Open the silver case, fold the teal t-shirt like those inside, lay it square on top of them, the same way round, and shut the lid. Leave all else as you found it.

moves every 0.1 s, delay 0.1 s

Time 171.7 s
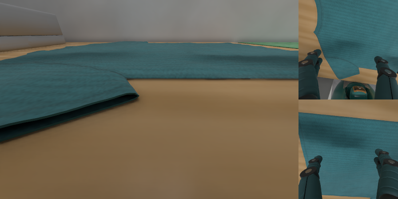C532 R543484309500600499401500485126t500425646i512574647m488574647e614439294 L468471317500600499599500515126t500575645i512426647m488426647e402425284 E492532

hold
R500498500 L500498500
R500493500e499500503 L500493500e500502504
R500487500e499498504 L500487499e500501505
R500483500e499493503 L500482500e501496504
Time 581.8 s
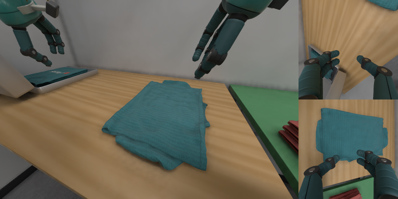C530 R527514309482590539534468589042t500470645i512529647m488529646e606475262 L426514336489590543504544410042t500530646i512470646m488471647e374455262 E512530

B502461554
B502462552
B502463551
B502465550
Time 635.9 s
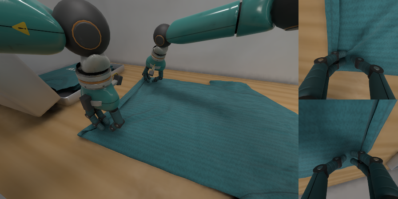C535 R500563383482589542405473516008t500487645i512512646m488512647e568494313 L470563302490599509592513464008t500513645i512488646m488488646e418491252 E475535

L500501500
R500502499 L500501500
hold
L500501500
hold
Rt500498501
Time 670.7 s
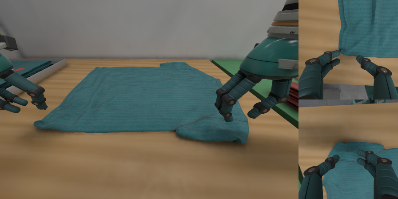C538 R551545293499600495400499500043t500470645i512530647m488530647e623476280 L427545299500599514600500500040t500529646i512472647m488472647e379479233 E485538

E504487
hold
hold
hold
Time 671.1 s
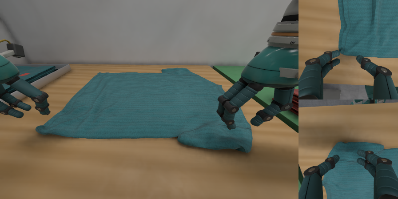C536 R552546292499600495400499501043t500470645i512530647m488530647e624477278 L428546299500599514600500498040t500529646i512472647m488472647e379480234 E486535

hold
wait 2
R500504500 L501505500499500500500
R500509499 L502510500
R500513499501500499500 L502514499498500500500
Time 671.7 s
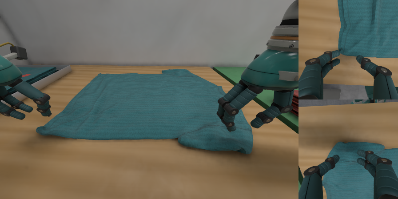C535 R552548292499600495400499501043t500470645i512530647m488530647e624478278 L428548300500599513600500498040t500529646i512472647m488472647e380482235 E486535

R500514500 L502515499498500500500
R500515499502500500500 L503516500498500500500
R500516499502500500500 L503517500498499500500
R500516499 L503516500498499500500
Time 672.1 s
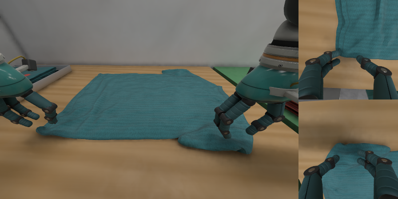C535 R552555292500600498400500501043t500470645i512530647m488530647e623481278 L429555299500599510600500499040t500529646i512472647m488472647e382485237 E486535

R500515500501500500500 L503516500498500500500
R501512500502500500500 L502514500498500500500
R501510499 L502511499498500500500
R500506499 L501506500
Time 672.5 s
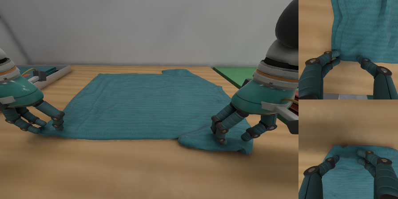C535 R552560292500600499400500501043t500470645i512530647m488530647e623485278 L430562299500600507600500499040t500529646i512472647m488472647e383488238 E486535

L500502500
hold
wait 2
R500501500 L500501500
R500502500 L500503500
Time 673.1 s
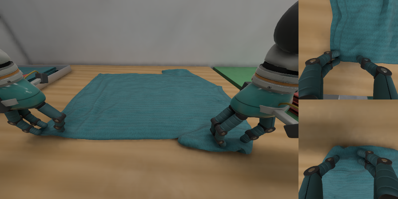C535 R552561292500600499400500501043t500470645i512530647m488530647e623485278 L430562299500600507600500499040t500529646i512472647m488472647e384489238 E486535

R500503500 L500504500
R500503500 L500503500
R500503500 L500503500
R500503500 L500503500
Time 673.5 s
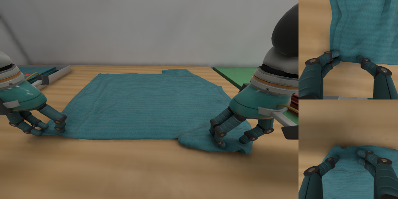C535 R552562292500600499400500501043t500470645i512530647m488530647e623486277 L430563299500600507600500499040t500529646i512472647m488472647e384490238 E486535

R500503500 L501503500
R500503500 L501503500
R500503500 L500503500
hold
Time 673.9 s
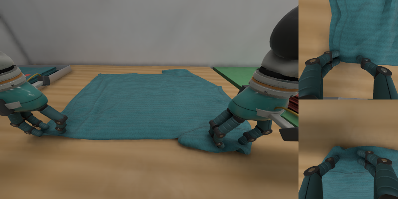C535 R552563292500600500400500501043t500470645i512530647m488530646e623486278 L430564299500600507600500499040t500529646i512472647m488472646e384490238 E486535

hold
R501502500
L500503500
Ri500501500
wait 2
Rt500505500i500496500m500496500 Lt500495500i500505500m500504500
hold
R500503500t500505500i500496500m500496500 Lt500495500i500505500
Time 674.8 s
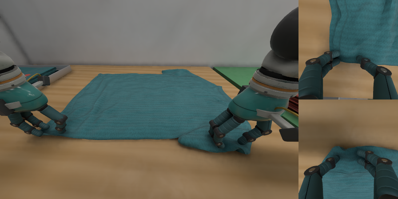C535 R552563292499600500400499501037t500474645i512527646m488528646e623486277 L430564299500600507600500499034t500526646i512476647m488474646e384490238 E486535

Rt500505500i500496500m500496500 L500502499t500495500i500505500m500504500
R501502500t500505500i500496500m500496500 Lt500495500i500505500m500504500
Rt500505500i500496500 Lt500495500i500505500m500504501
Rt500505500i500496500m500496500 L500503500t500495500i500505500m500504501
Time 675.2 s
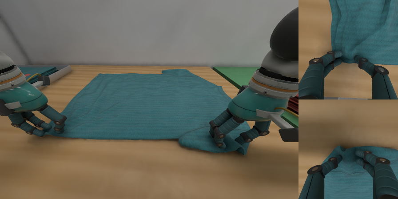C535 R551563292499600500400499501028t500479645i512524646m488525646e623486277 L431564299500600507600500499025t500521646i512481647m488478646e384490238 E486535

Rt500505500i500496500 Lt500495500i500505500m500504500
Rt500505500i500496500m500496500 Lt500495500i500505500m500505500
R501503500t500505500i500496501 Lt500494500i500505500m500505500
Rt500505500m500497501 Lt500494500i500505500
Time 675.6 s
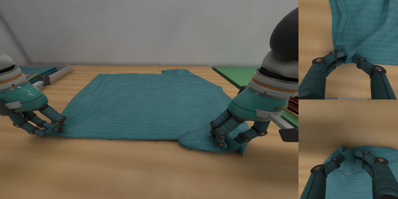C535 R551563292499600500400499501019t500485645i512521646m488522646e623487278 L431564299500600507600500499015t500517646i512486647m488483646e384490238 E486535

Rt500505500i500496500m500497501 Lt500494500i500505500m500504501
Rt500505500i500495500m500496501 Lt500494500i500505500m500504501
R502503500t500505500i500495500m500495500 L498503499t500494499i500505500m500505500
Rt500505500i500495500m500495500 Lt500493499i500506500m500506500
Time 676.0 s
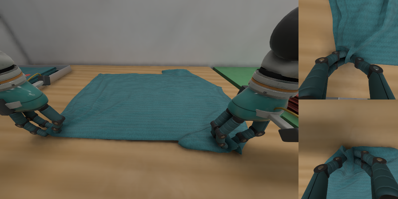C535 R551563292499600500400499501012t500489646i512519647m488520647e623487278 L431563299501600507600500499007t500512646i512491647m488486647e384490238 E486535

Rt500505500i500494500m500495500 Lt500493499i500506500m500506500
R502502500t500506500m500495500 Lt500499499i500506499m500505500
Rt500506500i500494500m500494500 L499503500i500507499m500506500
R502503500t500506499i500498499 Lm500507500
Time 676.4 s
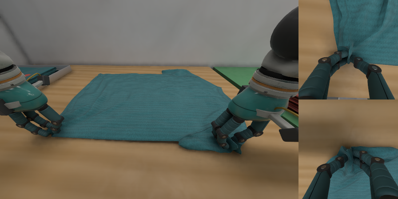C535 R551563292499600500400499501006t500494647i512517648m488517647e623486278 L430563299500600507600500499003t500513646i512495648m488491647e384490238 E486535

Rt500508496i500493497m500494498
Rt500519489i500483493m500484494 Li500503499m500502499
Rt500528481i500475489m500476489 Lt500484493i500511494m500510495
Rt500530479i500473488m500474488 Lt500473486i500520489m500518490
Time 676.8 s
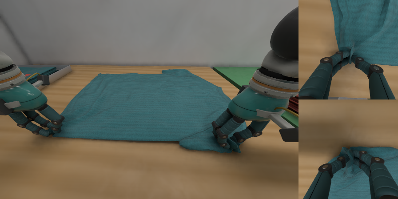C535 R551563292499600500400499501001t500497645i512515647m488515646e623486277 L431563299500600507600500499001t500513646i512497647m488494647e384490238 E486535

L500502499t500466480i500525485m500524486
Lt500467480
L500503499
hold
R502503500
L499504500
hold
R502504500
hold
R502503500
hold
hold
hold
L500503499
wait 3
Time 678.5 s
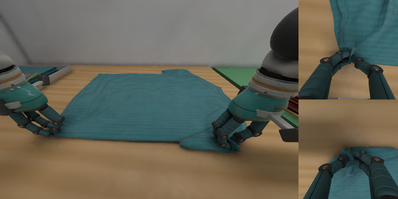C535 R551563292499600500400499501001t500497645i512515647m488515646e623486277 L431563299500600507600500499001t500513646i512497647m488494646e384490238 E486535

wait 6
L499504500
hold
hold
hold
L500503499
hold
hold
R502496502 L500498502
R502489505 L500492504
R501485506 L500488506
R500484506 L499486506
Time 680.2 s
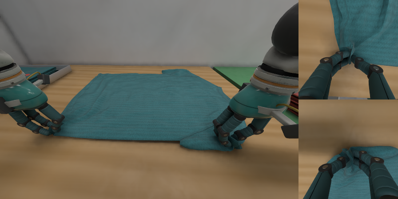C535 R552560293500600499400500501001t500497645i512515647m488515646e623484278 L431561300500600507600500499001t500513646i512497647m488494646e384488239 E486535

R500484505 L499487505
R500484505 L500488505
R500485505 L500488505
R501486505 L500489505
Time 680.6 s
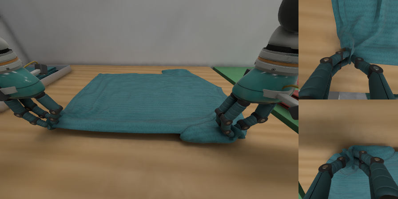C535 R552552295500600500400500501001t500497645i512515647m488515646e623480278 L431555303500600507600500499001t500513646i512497647m488494646e384486240 E486535

R501491503 L500494503
R500497501 L500498501
hold
hold
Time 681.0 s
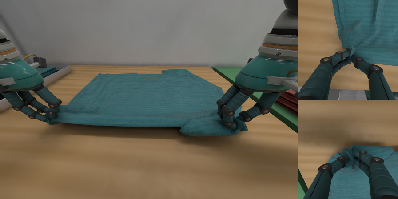C535 R552550296500600500400500501001t500497645i512515647m488515646e623479278 L430553304500600507600500499001t500513646i512497647m488494646e385485241 E486535

hold
hold
R501501500 L500501499
hold
hold
L500501500
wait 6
R500497503 L500498503
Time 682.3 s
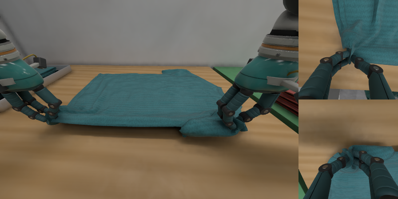C535 R552550296500600499400500501001t500497645i512515647m488515646e623479278 L431553304500600507600500499001t500513646i512497647m488494646e385485241 E486535

R499493507499500500500 L501494506
R499490511498500500500 L501492509
R500490513497501500500 L501492509
R499490514 L501492510
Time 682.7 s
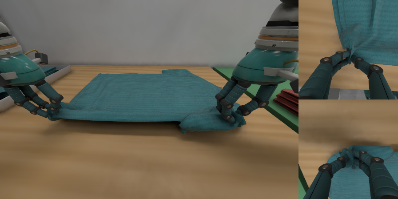C535 R552546300500600497400500502001t500497645i512515647m488515646e622477280 L431550307500600507600500499001t500513646i512497647m488494646e386484243 E486535

R499490515498500500500 L501492512
R499490517497500500500 L501493514
R499492519497500500500 L501494514
R500493521496500500500 L501495515
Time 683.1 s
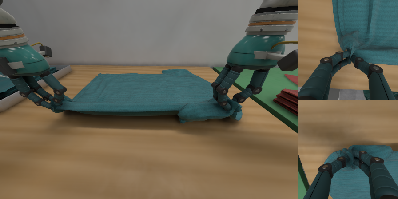C535 R551542307500600493400500502001t500497645i512515647m488515646e619477282 L431547312500600507600500499001t500513646i512497647m488494646e389483247 E486535

R500493522496500500500 L501495517
R500494523496500499500 L501496518
R501496524496500499500 L502497519
R501498524496500500500 L501499519
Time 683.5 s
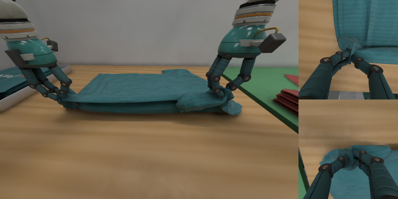C535 R551539317500599487400501502001t500497645i512515647m488515646e615478287 L432545320500600507600500499001t500513646i512497647m488494646e394482252 E486535

R501500525497500500500 L501500519
R501503525497500500500 L501503519
R501506524496500500500 L500506519501500500500
R501510523496501500500 L500508518
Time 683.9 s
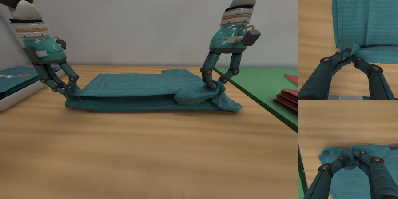C535 R551540328500598481400500501001t500497645i512515647m488515646e608480291 L432546328500600507600500499001t500513646i512497647m488494646e400483257 E486535

R501512523497500500500 L500509517
R502513521497500499500 L500510515502501501500
R501513519497500499500 L500510514
R500513516498500500500 L500511513501500500500
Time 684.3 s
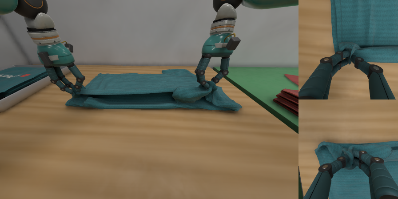C535 R551546337500597476400501502001t500497645i512515647m488515646e600483295 L432550335500600509600500498001t500513646i512497647m488494646e406484260 E486535

R501514515498500500500 L501511512
R501515513498500500500 L500512510501500500500
R501515512498500500500 L500512509
R501515510498500500500 L500512507
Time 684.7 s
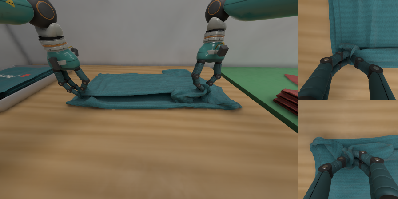C535 R551553344500596472400500502001t500497645i512515647m488515646e593487298 L432556340500600509600500498001t500513646i512497647m488494646e411487263 E486535

R500515509498500500500 L500511507501500500500
R500514507 L500510506
R500512506499500499500 L500509505
R501507503 L500505502
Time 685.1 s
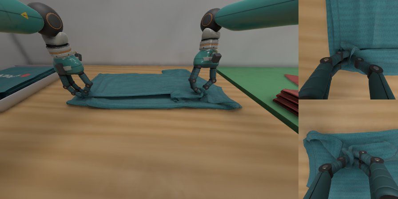C535 R551558346500595470400500502001t500497645i512515647m488515646e587490299 L432560343500599510600500498001t500513646i512497647m488494646e415489265 E486535

hold
L500500500
hold
R500500500
R500499499499500500500 L500498499499500500500
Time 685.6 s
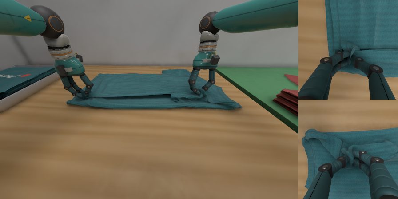C535 R551558346500595470400501501001t500497645i512515647m488515646e586490299 L432560343500599510600500498001t500513646i512497647m488494646e416489265 E486535

R500497496497500500500 L500496497497500500500
R500495494496501501500 L499495495496500500500
R500495494496501501500 L499496494496500500500
R501496493496500500500 L499496493495500501500
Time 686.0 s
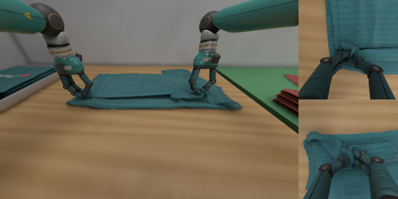C535 R552557345499594466400500502001t500497645i512515647m488515646e586490299 L432559341500600506600500498001t500513646i512497647m488494646e416488265 E486535

R500496492495500500500 L499496492494500501500
R500497491495500500500 L499498491494500500500
R500499491495500500500 L499499491494500500500
R501501491494500500500 L499500490494500500500
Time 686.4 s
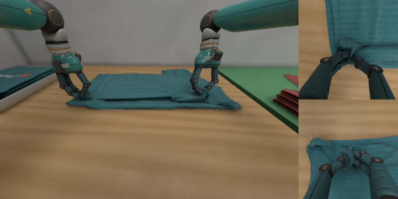C535 R552555340499591459400500502001t500497645i512515647m488515646e586490299 L432558337500600497600500498001t500513646i512497647m488494646e418487266 E486535

R501501491494500500500 L499500490495500500500
R500502492495500500500 L499502490495500500500
R500502492496500500500 L499503491495500500500
R500502493496500500500 L499503492496500500500
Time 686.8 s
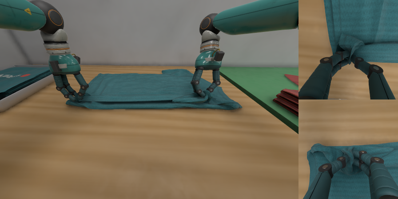C535 R552556337499588452400500502001t500497645i512515647m488515646e585491299 L431558333500599489600500498001t500513646i512497647m488494646e418487266 E486535

R500502495497500500500 L499503493497500500500
R500501497 L500502496498500500500
L500501498
hold
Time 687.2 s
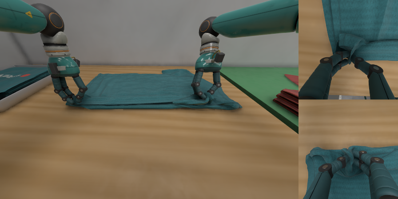C535 R552556335499586450400500502001t500497645i512515647m488515646e585492299 L431559331500599486600500498001t500513646i512497647m488494646e418488266 E486535

hold
hold
R500500499e502496500 L500499499
R500497494502501500500 L499497495501499500500
R500494489505502500500 L499494489503498501500
